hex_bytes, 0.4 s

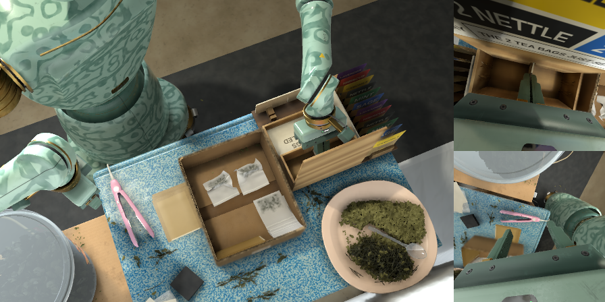R -312 934 255, -4 100 4, -77 -6 64, 72. L 209 1084 377, 17 90 -40, -92 0 -39, 2. Base. Camera 1147, -2 94 34, 100 2 0

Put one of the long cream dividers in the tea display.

8008008008008008005768028017F1800800800E23800800800
